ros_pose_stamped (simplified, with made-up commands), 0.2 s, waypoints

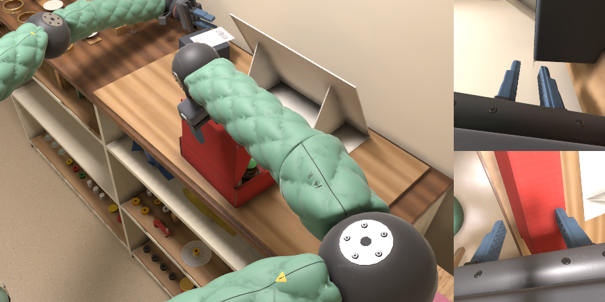R 672 145 210, 26 18 -95, 95 15 29, 71. L 948 669 92, 35 -93 6, 21 1 -98, 26. Base. Camera 306 -531 939, 35 59 -72, 87 -50 1
right_pose: {position: {x: 0.6717, y: 0.1450, z: 0.2100}, orientation: {x: 0.633, y: 0.757, z: 0.156, w: 0.042}}
right_gripper: {position: 0.0713}
left_pose: {position: {x: 0.9484, y: 0.6685, z: 0.0916}, orientation: {x: -0.054, y: 0.683, z: -0.700, w: 0.201}}
left_gripper: {position: 0.0264}
base: {forward: 0.0000, left: 0.0000, turn_left: 0.000}

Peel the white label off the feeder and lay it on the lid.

right_pose: {position: {x: 0.6970, y: 0.1493, z: 0.2008}, orientation: {x: 0.639, y: 0.760, z: 0.119, w: 0.012}}
left_pose: {position: {x: 0.9481, y: 0.6683, z: 0.0881}, orientation: {x: -0.056, y: 0.683, z: -0.699, w: 0.203}}
base: {forward: 0.0000, left: -0.0001, turn_left: 0.000}
